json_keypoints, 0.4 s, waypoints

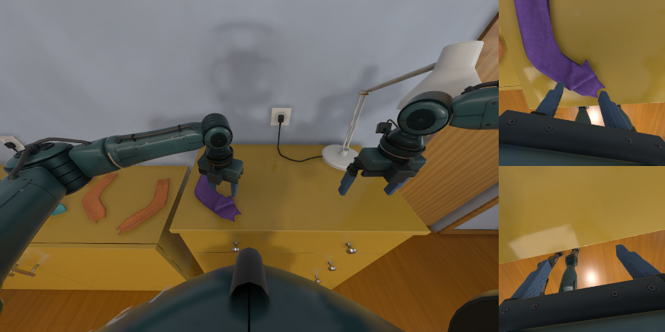R 382 -301 541, 1 -1 -100, 0 -100 1, 110. L 436 79 478, 4 4 -100, -32 -95 -5, 59. Base. Head 0 43. Camera 112 0 878, 73 0 -68, 0 -100 0
{"right": {"points": [381.2, -300.6, 661.5, 382.4, -236.2, 541.2, 382.3, -366.2, 541.8]}, "left": {"points": [431.2, 74.0, 598.0, 423.0, 41.3, 476.3, 448.1, 116.0, 480.1]}, "base": [0.0, 0.0, 0.000], "head": [-0.001, 0.752]}

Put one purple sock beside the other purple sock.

{"right": {"points": [381.5, -300.7, 661.4, 382.7, -236.4, 541.1, 382.6, -366.4, 541.8]}, "left": {"points": [436.1, 81.3, 619.5, 436.6, 35.7, 499.8, 436.1, 125.6, 499.3]}, "base": [-0.1, 0.2, 0.000], "head": [0.000, 0.752]}
